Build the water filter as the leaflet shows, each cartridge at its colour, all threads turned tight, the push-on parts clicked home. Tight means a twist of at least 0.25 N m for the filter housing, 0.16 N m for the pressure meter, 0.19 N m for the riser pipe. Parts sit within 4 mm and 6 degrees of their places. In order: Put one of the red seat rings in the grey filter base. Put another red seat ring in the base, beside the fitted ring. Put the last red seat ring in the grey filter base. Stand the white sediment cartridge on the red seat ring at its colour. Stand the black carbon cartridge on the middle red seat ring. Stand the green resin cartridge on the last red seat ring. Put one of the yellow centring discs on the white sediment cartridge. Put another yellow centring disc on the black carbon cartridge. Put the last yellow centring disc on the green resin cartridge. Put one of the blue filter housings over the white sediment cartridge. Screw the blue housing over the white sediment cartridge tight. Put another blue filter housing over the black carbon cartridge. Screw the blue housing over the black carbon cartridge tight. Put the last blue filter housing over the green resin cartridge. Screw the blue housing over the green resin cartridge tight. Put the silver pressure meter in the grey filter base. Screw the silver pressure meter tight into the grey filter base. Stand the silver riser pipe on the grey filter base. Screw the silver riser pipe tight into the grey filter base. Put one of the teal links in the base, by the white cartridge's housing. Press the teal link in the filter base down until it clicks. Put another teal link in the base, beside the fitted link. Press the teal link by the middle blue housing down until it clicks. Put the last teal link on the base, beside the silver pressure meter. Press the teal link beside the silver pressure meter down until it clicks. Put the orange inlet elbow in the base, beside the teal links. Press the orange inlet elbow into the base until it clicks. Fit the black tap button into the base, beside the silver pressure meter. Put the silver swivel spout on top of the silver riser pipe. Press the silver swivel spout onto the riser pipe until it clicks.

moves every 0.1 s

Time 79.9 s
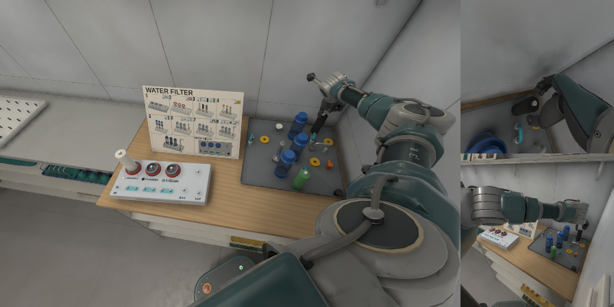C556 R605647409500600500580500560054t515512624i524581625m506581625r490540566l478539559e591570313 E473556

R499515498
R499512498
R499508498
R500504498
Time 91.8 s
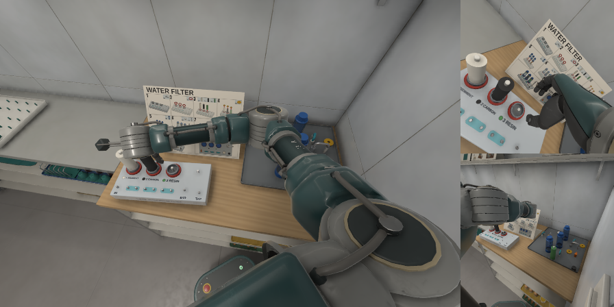C556 R438633341499600500491500600054t515512624i524581625m506581625r490540565l478539559e522586330 E473556

R507503496500500499500r500500501
hold
hold
hold
hold
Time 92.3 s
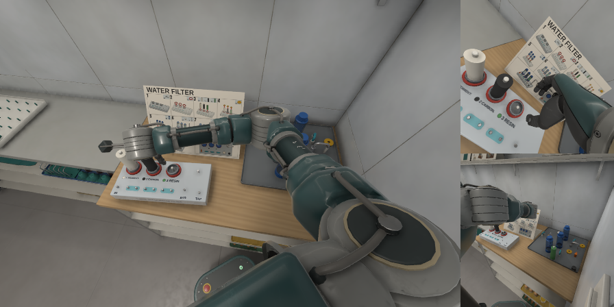C556 R439633340500600500491500600054t515512624i524581625m506581625r490540566l478539559e524587330 E473556

Re500509496
Re500525487
Re499538479
R500501498e497541474
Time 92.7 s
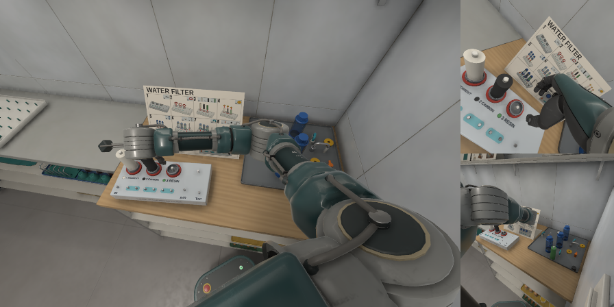C556 R439633340500600499491501600054t515512624i524581625m506581625r490540566l478539559e524595326 E473556

Re494540471
Re492538469
Re489535466
Re487533464
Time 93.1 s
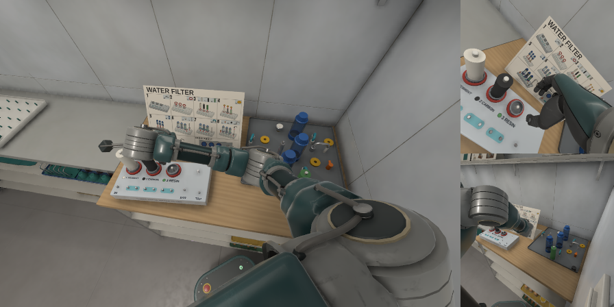C556 R439633340500600499491501600054t515512624i524581625m506581625r490540566l478539559e521610314 E473556

Re484530462
Re482527461
R500500498501500499500e480522460
Re485514471
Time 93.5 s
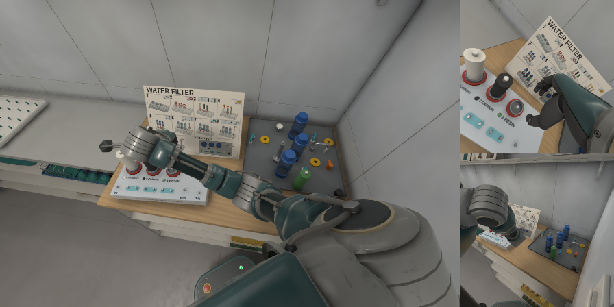C555 R439634340500600499491501600054t515512624i524581625m506581625r490540566l478539559e515621298 E473556

hold
hold
hold
hold
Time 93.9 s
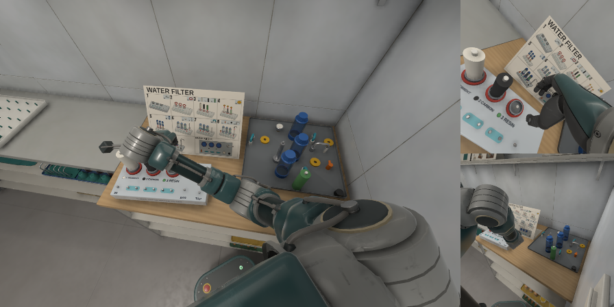C555 R439634341500600500491500600054t515512624i524581625m506581625r490540566l478539559e513623295 E473556

R499498498
R499490498
R500480498
R502465500
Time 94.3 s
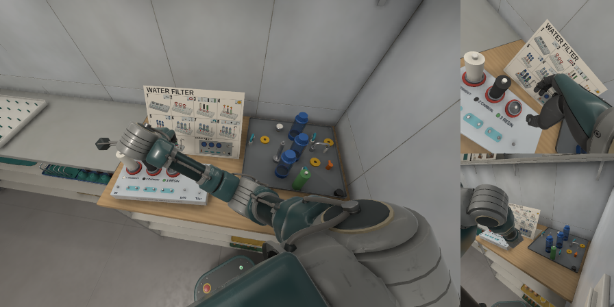C555 R439629340500600500491500600054t515512624i524581625m506581625r490540566l478539559e512622296 E473556

R507454503500500501500
R517452509500500502500
R527459514500500502500e498494509
R539472521499501503500e507501503
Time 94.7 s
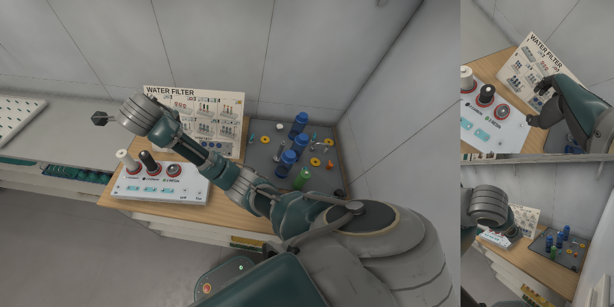C555 R447611345497600500491500600054t515512624i524581625m506581625r490540566l478539559e510618301 E473556

R546484524499502503500e520503504
R550496527500502504500e543501515
R551503527500501504500e558498519
R552509526499501504500e558500511
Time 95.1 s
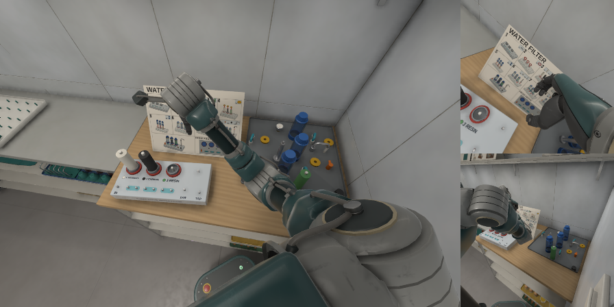C556 R467610357492600499493501600054t515512624i524581625m506581625r490540566l478539559e524618305 E473556

R553509523499502504500e550503499
R552510518499502504500
R553510514499502504500
R555512511499502503500
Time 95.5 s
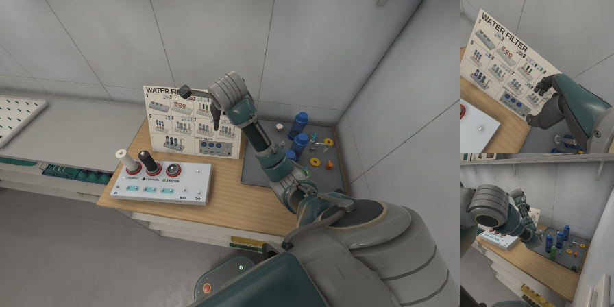C555 R485614364486599497496502600054t515512624i524581625m506581625r490540566l478539559e542620303 E473556

R557512507499502503500
R557512501498502503500
R556511496497502502500
R555511490497502501500
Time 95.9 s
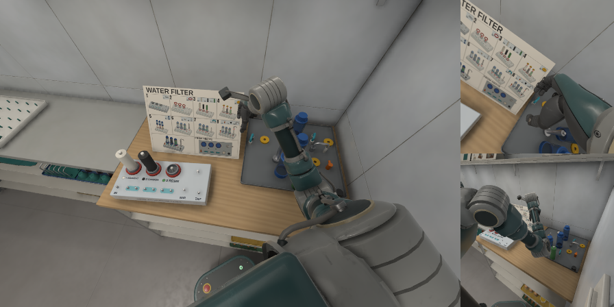C555 R510619365482598494498506600054t515512624i524581625m506581625r490540566l478539559e558622294 E473556

R554512486497501501500
R553512480496501502500
R551511477496501502500
R549511472496502501500
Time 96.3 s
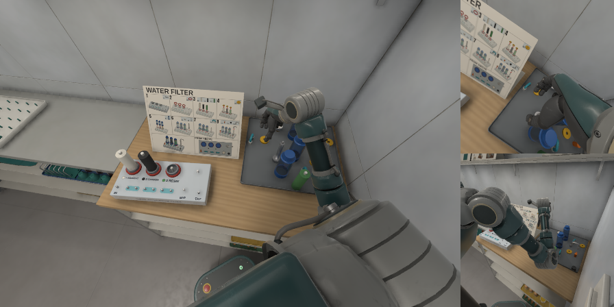C555 R532624358479597490500511599054t515512624i524581625m506581625r490540566l478539559e571623281 E473556

R547511469495502501500
R546511466495501501500
R544511465495501501500
R543512463496501501500
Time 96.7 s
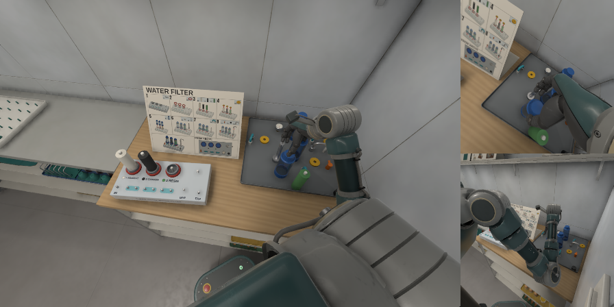C555 R548628347477596485502516599054t515512624i524581625m506581625r490540566l478539559e578624264 E473556

R542514464496501502500
R539519466
R534523470497500501500
R522524480498500500500
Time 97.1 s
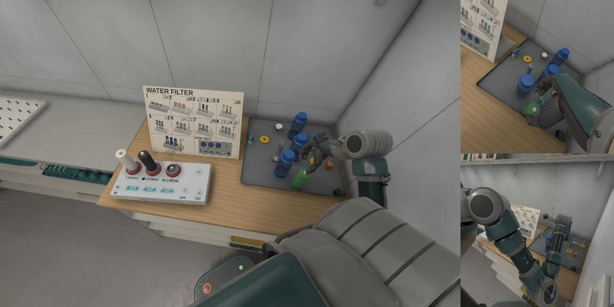C555 R565637332475595481502521598054t515512624i524581625m506581625r490540566l478539559e579623247 E473556

R511521490
R502513497
hold
hold
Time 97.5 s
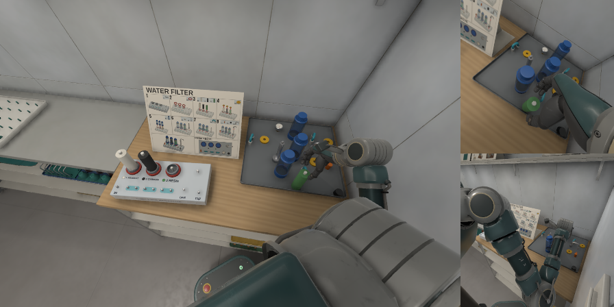C555 R567641331475595480502521598054t515512624i524581625m506581625r490540566l478539559e578623242 E473556

R499499500
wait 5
R499500501
hold
hold
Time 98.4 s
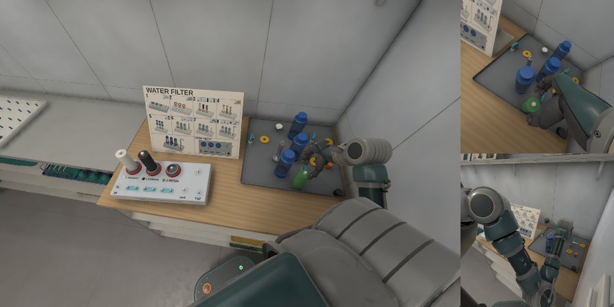C555 R567641331475595480502521598054t515512624i524581625m506581625r490540566l478539559e578623242 E473556

hold
R499507500
R500514500
R500519499
R500519499
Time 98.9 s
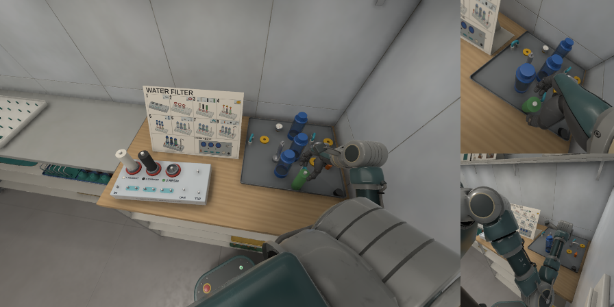C555 R567645332475595480502521598054t515512624i524581625m506581625r490540566l478539559e577624241 E473556

R499519499e491505495
R499517500
R499510500
hold
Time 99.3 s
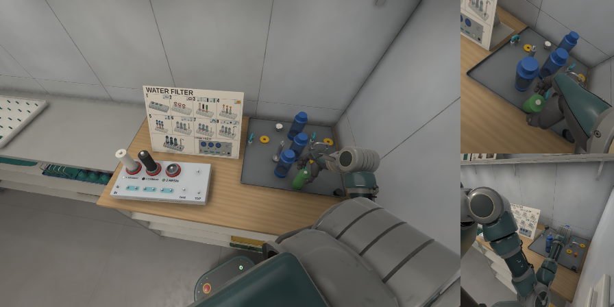C555 R567652332475595480502521598054t515512624i524581625m506581625r490540566l478539559e574625239 E473556

hold
hold
Rt500503500i500497500m500497500
Rt500509500i500491500m500492500
Rt500512500i500488500m500488500
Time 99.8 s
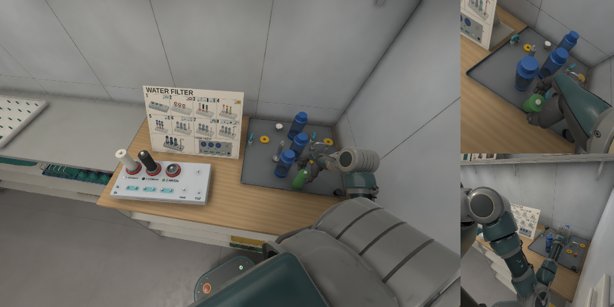C555 R567652332475595480502521598048t515515624i524578625m506578625r490540566l478539559e574625239 E473556

Rt500511500i500488500m500488500
Rt500505500i500495500m500495500
Rt500499500i499500500m500498499
Rt500507498i499498499m500496498r500500499
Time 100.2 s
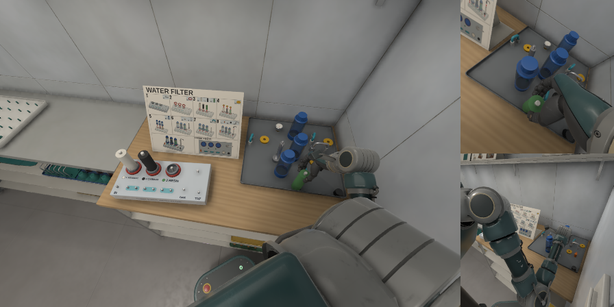C555 R567652332475595480502521598036t515520625i524569625m506572626r490540566l478539559e574625239 E473556

Rt501514497i499495499m500493497r500500497l501500497
Rt501519496i499492498m500491497
R499498500t501517496r500500497
R499492500t501517496i499491498m500490497r500500497l501500498
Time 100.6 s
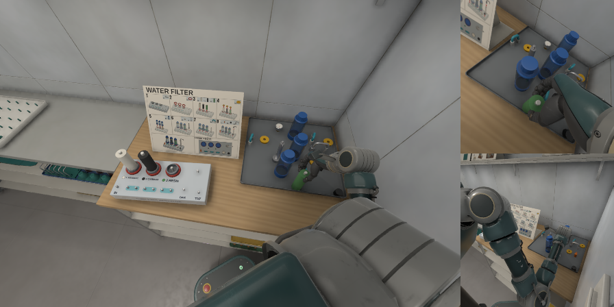C555 R567652332475595480502521598033t516522624i523569625m506571625r490540562l479539556e574625239 E473556

R498483500500499500500l501500498
R496473500500496500500r500500497l500500498
R491465500500493500500r500501497l500500498
R479463501500490500500
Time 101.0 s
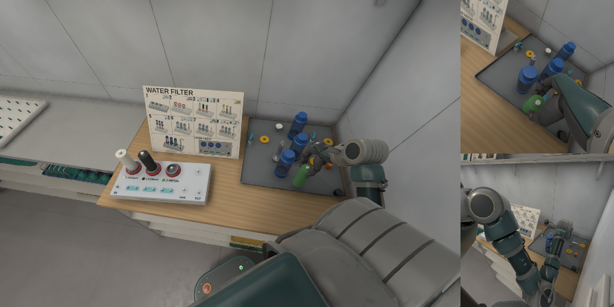C555 R565641332476595479496521598033t516522624i524568625m507571625r490540559l479539554e578623243 E473556

R466466503500488500500i499492498m499490497r500501498l500501498
R457474503500486500500
R454481503500486500500
R452486503500484500500r500501499l500501499
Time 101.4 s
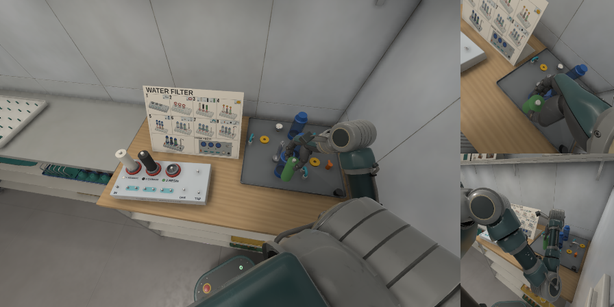C555 R549631333481595475478521595033t516522624i524568625m506571625r490541557l478540552e581622252 E473556

R448488504500483500500
R444489505500481500500e509490538
R441492504500480501500r499501499l500501499e508488542
R441494504500479501500e499492545
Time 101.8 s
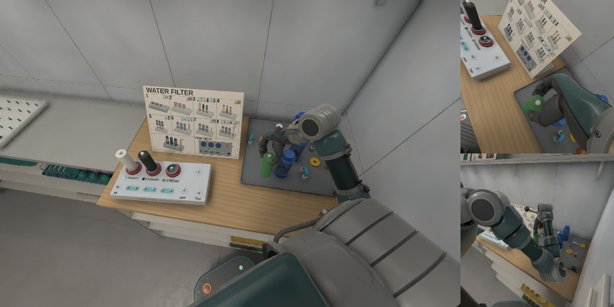C555 R530628334488595471456521587033t516522624i524568625m506571625r490542557l478541551e584619267 E473556

R441495504500479501500e485498546
R440495504500479501500e477499546
R440495504500479501500e471500545
R440496504500480501500e465501543
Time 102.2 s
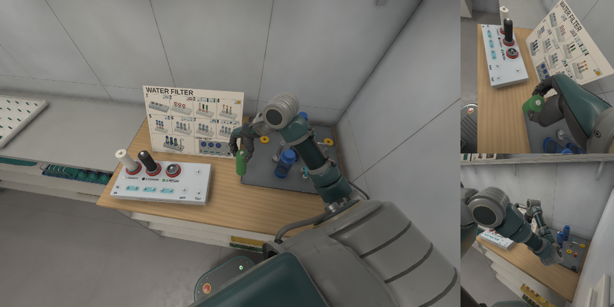C555 R504626335498595468430521568033t516522624i524568625m506571625r490542556l478542551e576618286 E473556

R440495505500482501500e459500540
R440495504500483501500e455500536
R440495504500484501500e452498532
R440496504501487501500
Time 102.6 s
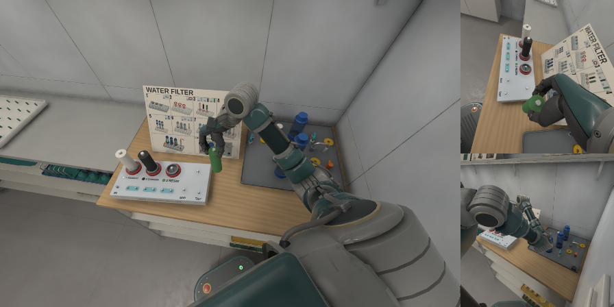C556 R481624337505595468416521550033t516522624i524568625m506571625r490542556l478542551e558618301 E473556

R441496505501490501500
R441498504
R441499504
R442501504
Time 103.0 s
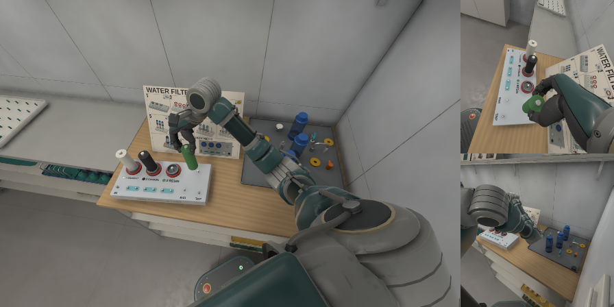C556 R460624339507595469413521544033t516522624i524568625m506571625r490542556l478542551e539616309 E473556

R443503505
R449509504
R458513503e472493504
R475517501e490494504
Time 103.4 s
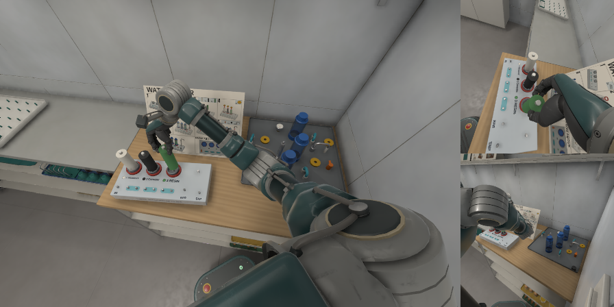C556 R439628341507595469413521544033t516522624i524568625m506571625r490542556l478542551e524613311 E473556

R489516500e501498503
R499512499
Rt500516496r500501500
hold
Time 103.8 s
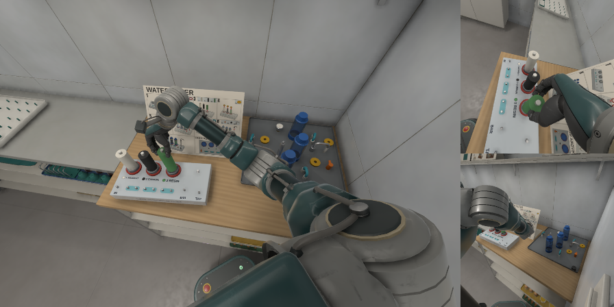C556 R437632341507595469413521544033t516522624i524568625m506571625r490542556l478542551e524612312 E473556

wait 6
R500499498
hold
hold
hold
R499500498501499500500
R499500498502499500500
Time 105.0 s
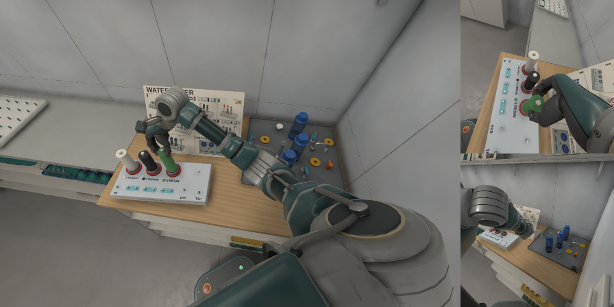C556 R437632341506595469413520544033t515522624i524568625m506571626r490543556l478542551e524613312 E473556

R499501498502500501500
R499503499
R500505499501500500500
R499505499
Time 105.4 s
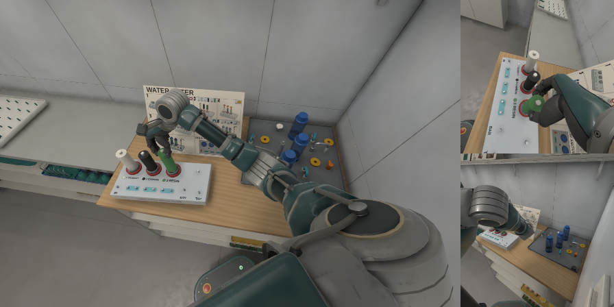C556 R437633341506596471412519544033t515522624i524568625m506571625r490543556l478542551e525613311 E473556

R499505499
R499505498
R500505498
R500505498
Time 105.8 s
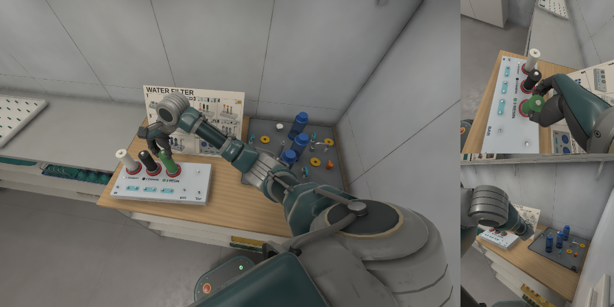C556 R437636341506596472412519544033t515522624i524568625m506571626r490543556l478542551e525614310 E473556

R500505499
R500505499
R500505499
R500506499
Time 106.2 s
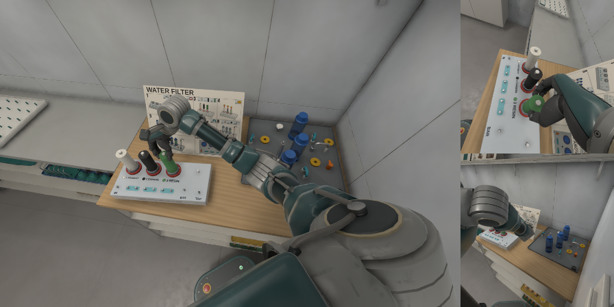C556 R437638341506596472412519544033t515522624i524568625m506571626r490543556l478542551e525615310 E473556

R500506498
R500505498
R499505499
R499505499
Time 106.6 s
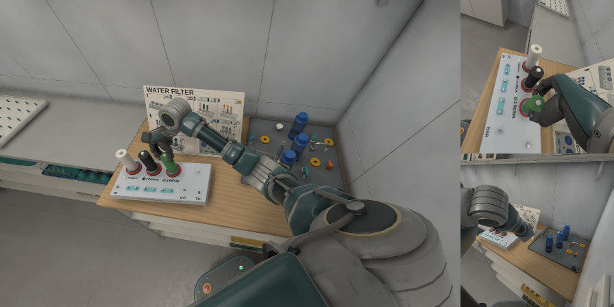C556 R437640341506596472412518544033t515522624i524568625m506571625r490543556l478542551e526615309 E473556

R500499499
R500499498
hold
hold
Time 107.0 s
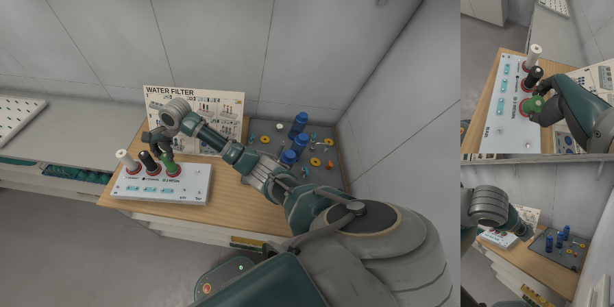C556 R437640341506596472412519544033t515522624i524568625m506571625r490543556l478542551e526615309 E473556

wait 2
Rt501516497m500492498
Rt500507499i500497499m500496499
Rt500499500i500501500m500501500
R499499498t500499500
R499493498t500499500i500502500m500502500
R500485498t500498500i500502500m500502500
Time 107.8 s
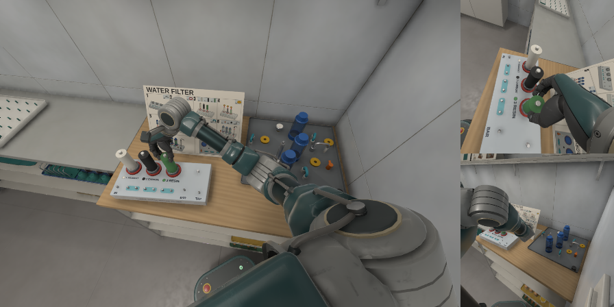C556 R437639341506596472412519544037t515519624i524570625m506573626r490543556l478542551e526615309 E473556

R503476499t500496500i500504500m500504500
R508471500t500492500i500510500m500508500r500498503l501498502
R521471503t500494500i500510500r500497504l500499503
R535476505r500499505l501498506
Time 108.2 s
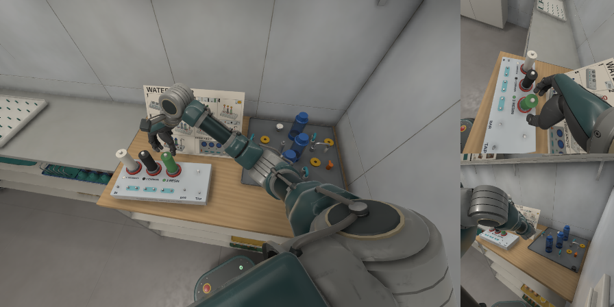C555 R441629341506596472412518544051t515513624i524578625m506580626r490541558l478541553e527613312 E473556

R548485506r500500503l500499503
R554492507r500500502
R556499507500501500500r500500502l500500502
R556502508500503500500
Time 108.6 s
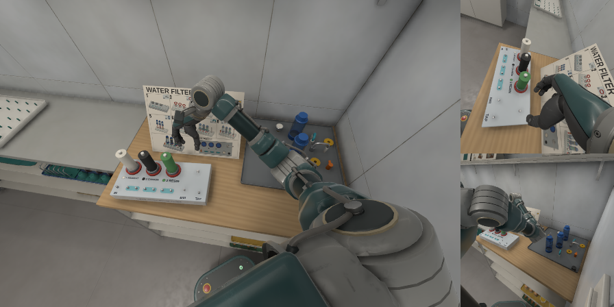C556 R461625345505596472412518545054t515512624i524581625m506581626r490541562l478540556e543613312 E473556

R556505507501508500500r500500502
R556506508502513500500r500500502l501500502
R555508509503516499500r500500502
R554508513504519499500r500500502e542500475
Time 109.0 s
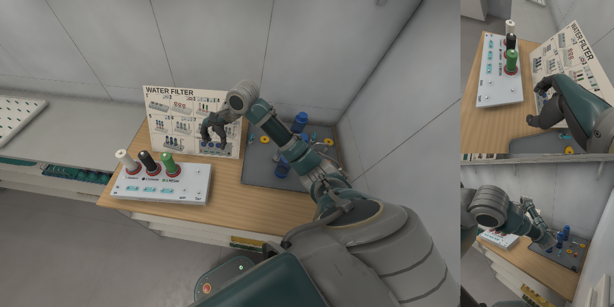C556 R483628349501597474421516559054t515512624i524581625m506581626r490541565l479540559e563613305 E473556

R552509518505521499500e536500475
R550509523505522499500
R547509529505523498500
R544509533505524498500
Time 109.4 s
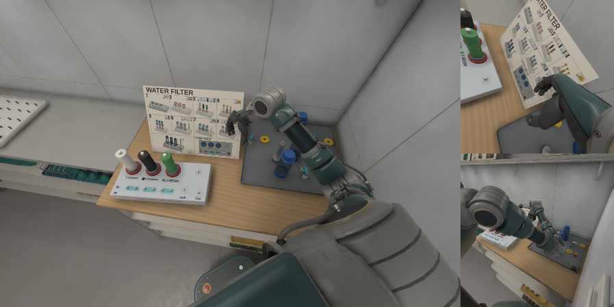C555 R505632361494598482446512583054t515512624i524581625m506581626r490541566l479540559e575613297 E473556

R541510534506525497500
R539511534506525497500
R537514533505524497500
R536517533504524497500
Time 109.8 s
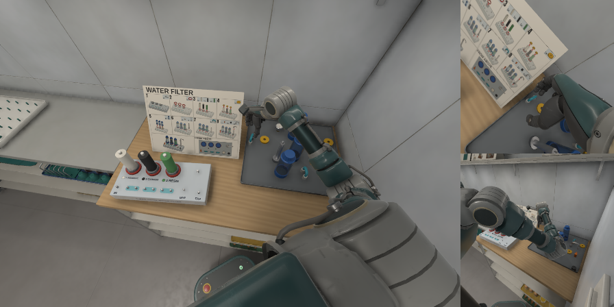C555 R521638376493599490477508597054t515512624i524581625m506581626r490541566l479540559e578613294 E473556

R536522532504524496500
R534527531504523496500
R530535528504522495500
R525541524503521495500
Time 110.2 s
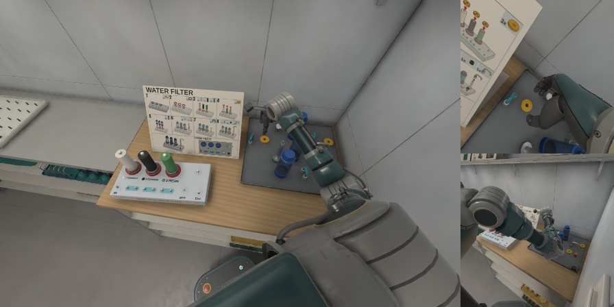C555 R535650389496600497509504600054t515512624i524581625m506581626r490541566l479540559e574615293 E473556

R516547516503518496500
R509548509503515497500
R503541502502511497500
R499528499501507498500
